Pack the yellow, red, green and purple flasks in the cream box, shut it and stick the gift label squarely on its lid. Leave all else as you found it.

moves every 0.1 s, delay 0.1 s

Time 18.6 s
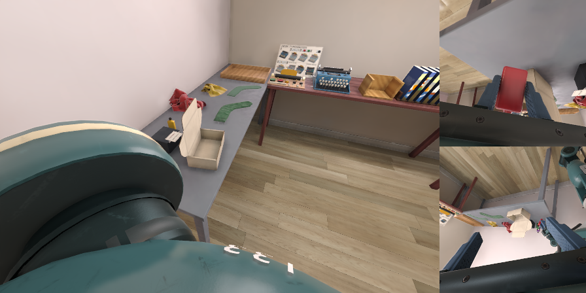C542 R583544233476568569433540437110e602562145 L459624343542580543448482584041e411592248 E546542

L544502514495516528500
L537499525493515528500
L530496533492514528500
L520493539491513526500
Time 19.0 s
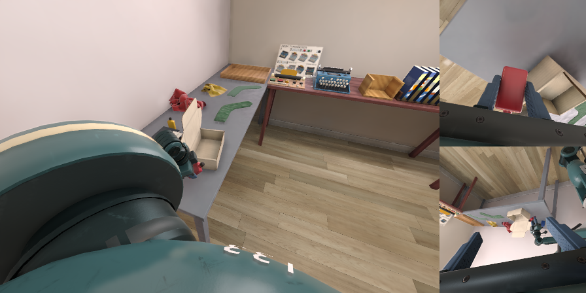C542 R583544233476568569433540437110e603562145 L476624351513595529478474594041e409595286 E546542

L512492540491511523500
L508491541491510521500e533473564
L506491542492509519500
L505491542492509518500
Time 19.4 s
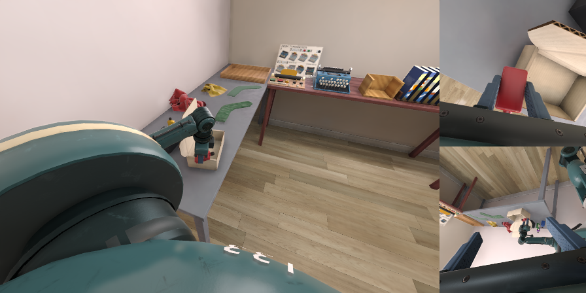C542 R583544233476568569433540437110e602562145 L481621367483597517501483599041e423585322 E546542

L506495543491510519500e546488534
L506499545491510519500e548483532
L503506535494507515500e536486522
L500513518498504507500
